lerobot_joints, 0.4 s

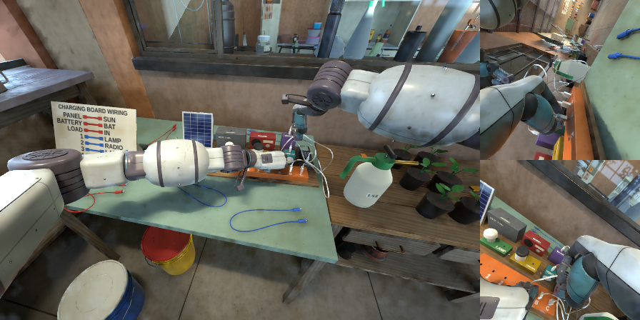R joints 119 43 -87 106 57 -76 66, 804 -120 212, 0 0 -100, 100 0 0, 0, tips 24 46 133, 29 63 135, 9 56 79. L joints 99 38 -91 101 33 -11 2, 791 -79 73, 64 -32 -70, 1 91 -41, 0, tips 15 -49 152, 24 -70 156, 9 -56 78. Torso joints 398. Base. Camera 231 12 577, 75 10 -66, 14 -99 0
{"right_j1.pos": 119.2, "right_j2.pos": 43.5, "right_j3.pos": -86.9, "right_j4.pos": 105.6, "right_j5.pos": 56.8, "right_j6.pos": -75.9, "right_j7.pos": 65.6, "right_grip.pos": 0, "right_thumb_x.pos": 24.1, "right_thumb_y.pos": 46.5, "right_thumb_z.pos": 133.1, "right_index_x.pos": 28.6, "right_index_y.pos": 63.3, "right_index_z.pos": 134.7, "right_middle_x.pos": 8.9, "right_middle_y.pos": 55.8, "right_middle_z.pos": 79.4, "left_j1.pos": 99.4, "left_j2.pos": 38.3, "left_j3.pos": -90.5, "left_j4.pos": 101.5, "left_j5.pos": 32.8, "left_j6.pos": -10.8, "left_j7.pos": 1.8, "left_grip.pos": 0, "left_thumb_x.pos": 15.2, "left_thumb_y.pos": -48.5, "left_thumb_z.pos": 152.3, "left_index_x.pos": 24.2, "left_index_y.pos": -69.8, "left_index_z.pos": 156.0, "left_middle_x.pos": 9.2, "left_middle_y.pos": -56.1, "left_middle_z.pos": 78.2, "t1.pos": 398.2, "forward.pos": 0.0, "left.pos": 0.0, "turn_left.pos": 0.0}

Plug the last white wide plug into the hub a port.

{"right_j1.pos": 119.2, "right_j2.pos": 43.4, "right_j3.pos": -86.9, "right_j4.pos": 105.5, "right_j5.pos": 56.8, "right_j6.pos": -75.9, "right_j7.pos": 65.6, "right_grip.pos": 0, "right_thumb_x.pos": 24.8, "right_thumb_y.pos": 50.4, "right_thumb_z.pos": 131.1, "right_index_x.pos": 29.0, "right_index_y.pos": 60.7, "right_index_z.pos": 132.8, "right_middle_x.pos": 9.0, "right_middle_y.pos": 55.8, "right_middle_z.pos": 79.3, "left_j1.pos": 105.3, "left_j2.pos": 36.2, "left_j3.pos": -96.4, "left_j4.pos": 101.7, "left_j5.pos": 35.3, "left_j6.pos": -16.6, "left_j7.pos": 0.5, "left_grip.pos": 0, "left_thumb_x.pos": 21.8, "left_thumb_y.pos": -62.8, "left_thumb_z.pos": 148.3, "left_index_x.pos": 27.2, "left_index_y.pos": -51.5, "left_index_z.pos": 148.9, "left_middle_x.pos": 9.1, "left_middle_y.pos": -56.1, "left_middle_z.pos": 78.1, "t1.pos": 398.0, "forward.pos": 0.1, "left.pos": 0.1, "turn_left.pos": 0.0}
